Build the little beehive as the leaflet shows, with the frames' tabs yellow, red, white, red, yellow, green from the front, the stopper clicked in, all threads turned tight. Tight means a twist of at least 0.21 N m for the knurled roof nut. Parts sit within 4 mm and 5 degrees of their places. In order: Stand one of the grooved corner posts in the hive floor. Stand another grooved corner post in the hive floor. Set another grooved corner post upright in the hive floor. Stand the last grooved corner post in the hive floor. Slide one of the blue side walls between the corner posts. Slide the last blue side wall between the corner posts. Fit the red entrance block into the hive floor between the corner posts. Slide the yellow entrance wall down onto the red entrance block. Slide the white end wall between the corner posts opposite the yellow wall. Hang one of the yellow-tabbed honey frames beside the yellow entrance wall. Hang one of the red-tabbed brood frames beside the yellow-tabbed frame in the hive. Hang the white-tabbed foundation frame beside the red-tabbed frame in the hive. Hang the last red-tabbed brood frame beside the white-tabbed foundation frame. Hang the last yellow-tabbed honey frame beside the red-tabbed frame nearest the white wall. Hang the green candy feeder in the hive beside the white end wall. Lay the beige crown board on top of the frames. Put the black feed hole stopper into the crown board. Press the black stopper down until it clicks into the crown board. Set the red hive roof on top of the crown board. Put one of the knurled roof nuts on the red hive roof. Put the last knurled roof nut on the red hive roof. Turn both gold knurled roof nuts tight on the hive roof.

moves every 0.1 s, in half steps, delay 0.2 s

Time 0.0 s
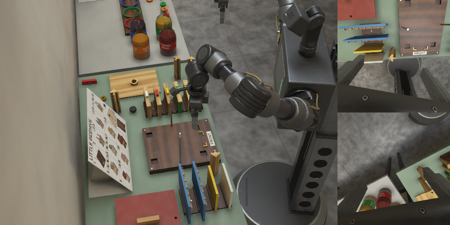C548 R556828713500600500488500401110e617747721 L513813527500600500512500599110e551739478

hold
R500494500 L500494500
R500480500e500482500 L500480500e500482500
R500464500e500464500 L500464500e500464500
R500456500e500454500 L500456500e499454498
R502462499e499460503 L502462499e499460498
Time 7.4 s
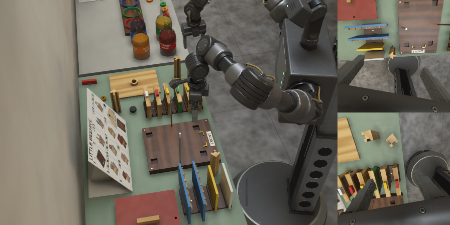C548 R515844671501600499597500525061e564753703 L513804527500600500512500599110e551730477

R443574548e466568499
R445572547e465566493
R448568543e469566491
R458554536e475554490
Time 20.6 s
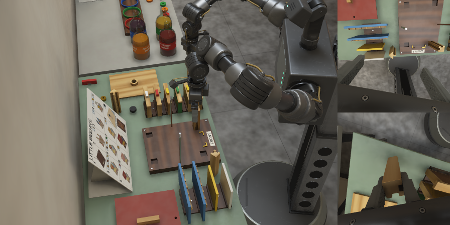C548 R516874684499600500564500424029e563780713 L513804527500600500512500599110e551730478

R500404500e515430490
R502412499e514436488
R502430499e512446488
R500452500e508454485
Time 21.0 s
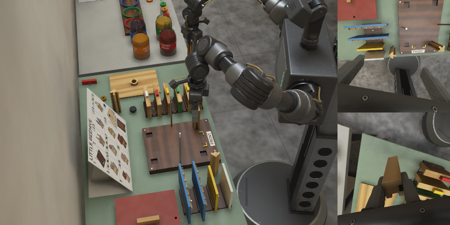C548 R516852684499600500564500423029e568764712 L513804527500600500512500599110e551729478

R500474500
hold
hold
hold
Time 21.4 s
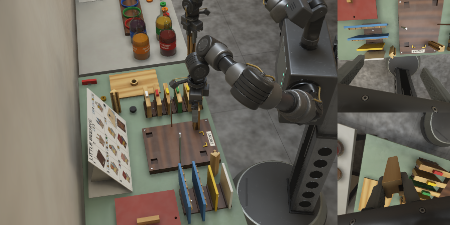C548 R516843684500600500564500423029e569758710 L513804527500600500512500599110e551730478

B501500503
B503500512
B506500526
R496500497 L498502496 B508500540
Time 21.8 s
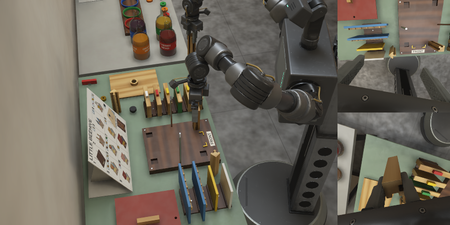C548 R515843684499600500565500424029e567758710 L513804527500600500512500599110e552729477

R495500494 B511501552
L499502494 B514501562
B516501570
R499498498 L501500497 B516501574
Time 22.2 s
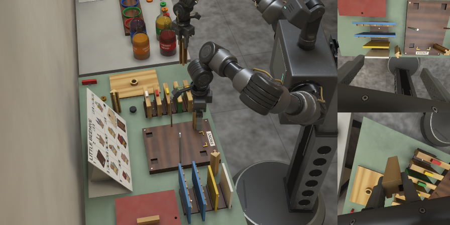C548 R502844671499600500572500431029e552758703 L516804515500600500502500600110e559730469

B517501577
R502498499 B517501578
B517501577
B516501573
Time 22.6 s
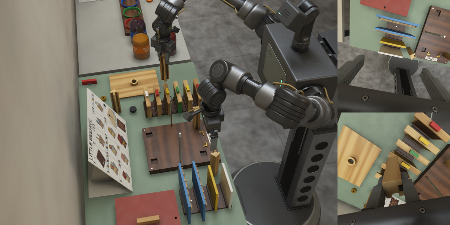C548 R478843641500600500585500447029e521758682 L525804491500600500481500598110e576730455

B515501566
B512501556
B510501544
B507500532
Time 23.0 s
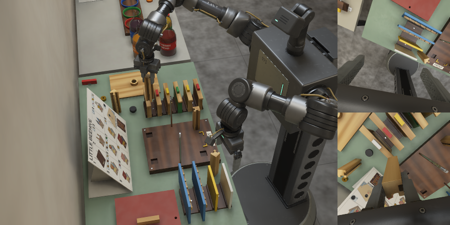C548 R461843602500600500595500468029e490758650 L540804467500600500459500591110e601730444

R501500506 L500498504 B504500518
hold
R501500506 L498498505
hold
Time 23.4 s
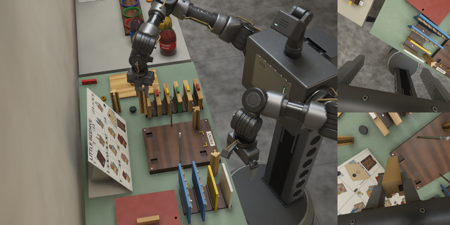C548 R457843588500600500597500476029e484758641 L547804460500600500451500587110e607730443

hold
hold
hold
hold
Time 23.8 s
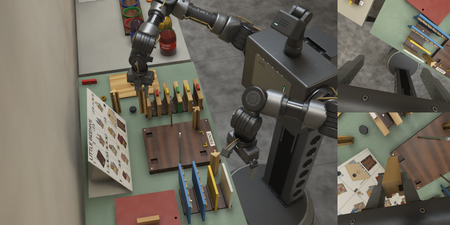C548 R457843589500600500597500476029e484758642 L547804461500600500452500587110e607730443

hold
R504518494500492500500
R506540486500482500500
R512564479500470500500
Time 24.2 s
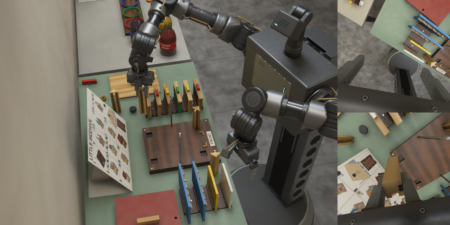C548 R457844589499600500597500476029e484758641 L547804461500600500452500587110e607730443

R511576472500464500500
R515584471500462500500
R514580473500464500500
R512566479500470500500e485546478
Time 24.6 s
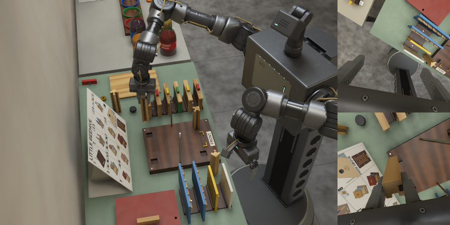C548 R459857584500600500600500498029e480766636 L547804461500600500452500587110e607730443

R506550486498480501500e488542486
R504528494
R502510499500498500500
hold
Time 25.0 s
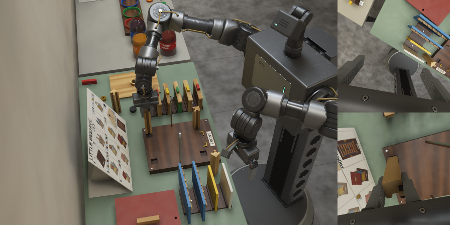C548 R461870580500600500599500516029e478774633 L547804461500600500452500587110e607729443

hold
R502508499499500498500
R502520499499498498500
R500524500
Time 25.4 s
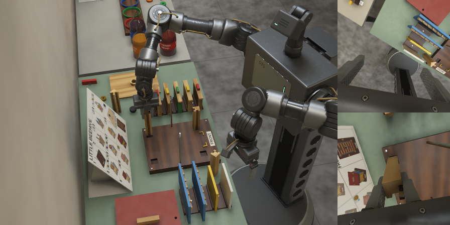C548 R461871580500600500599500517029e478774633 L547804461500600500452500587110e607729443

R500522500
R500520500
R502518499
R502510499
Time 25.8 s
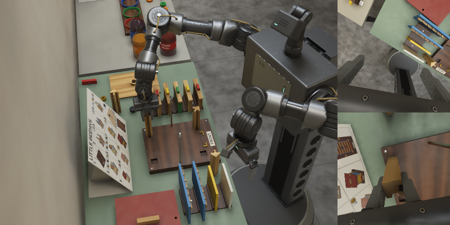C548 R461875580501600499598499517029e477777632 L547804461500600500452500587110e607729443

hold
R500500500
hold
R500500500500500500519
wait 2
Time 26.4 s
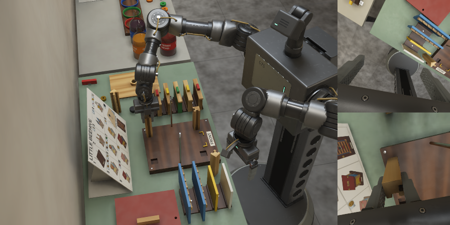C548 R461878580501600500598499517029e477779632 L547804461500600500452500587110e607729443

hold
R500496500
R500476500
R500452500500500500512
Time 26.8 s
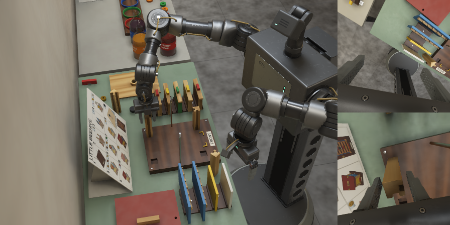C548 R461878580501600500598500517048e477779632 L547804461500600500452500587110e607729443

R496424506500498500500
R487414515500494500500
R462438541500482500500e514458529
R439474566500472500500e512476534
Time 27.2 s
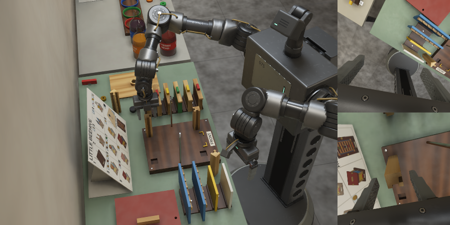C548 R460866581500600499598500518060e479771635 L547804461500600500452500587110e607729443

R426502581500466500500
R422512583500464500500e502516532
R423514580501464502500e499526525
R425514579501466502500e497526517
